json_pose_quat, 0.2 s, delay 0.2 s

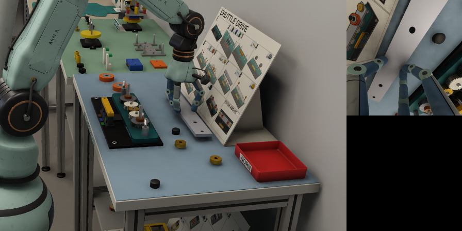R 410 119 35, -1 1 -100, -100 1 1, 23, tips 0 -49 147, 5 0 146, -5 0 146. Base. Camera -57 -1230 639, 29 87 -40, 96 -29 8
{"arm": {"position": [0.410, 0.119, 0.035], "rotation": [0.003, 0.704, -0.710, -0.007], "gripper": 0.023, "thumb": [0.000, -0.049, 0.147], "index": [0.005, 0.000, 0.146], "middle": [-0.005, 0.000, 0.146]}, "base": [0.000, 0.000, 0.000]}

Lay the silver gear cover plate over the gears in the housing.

{"arm": {"position": [0.383, 0.119, 0.109], "rotation": [0.002, 0.704, -0.710, -0.006], "gripper": 0.035, "thumb": [0.000, -0.031, 0.144], "index": [-0.020, -0.012, 0.126], "middle": [0.020, -0.012, 0.126]}}
